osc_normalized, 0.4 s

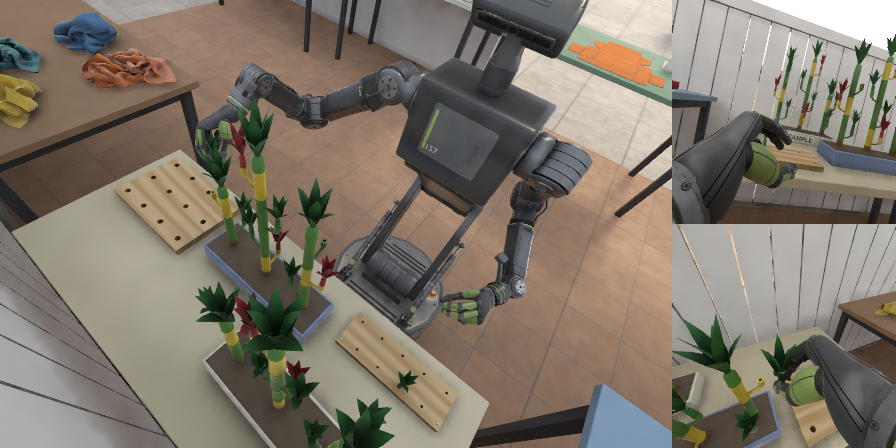R 482 -437 283, 43 45 -78, 77 -63 6, 4, tips 15 36 124, 24 54 125, 6 57 125, -10 43 56, -22 42 51. L 269 213 74, 57 -74 -35, -76 -32 -56, 28, tips 14 -25 125, 24 -68 125, 6 -69 125, -10 -41 66, -21 -40 59. Base. Camera 813 142 872, -53 -31 -79, -64 76 13

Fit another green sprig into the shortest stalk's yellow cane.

[0.058, 0.013, -0.048, 0.000, 0.000, 0.000, 1.00, -0.005, -0.028, 0.010, -0.001, 0.011, 0.002, 0.000, 0.000, 0.000, 0.000, 0.000, 0.000, 0.000, 0.000, 0.000, 0.000, 0.000, 0.000, 0.000, 0.000, 0.000, 0.41, 0.000, 0.000, 0.000, 0.000, 0.000, 0.000, 0.000, 0.000, 0.000, 0.000, 0.000, 0.000, 0.000, 0.000, 0.000, 0.000, 0.000, 0.000]
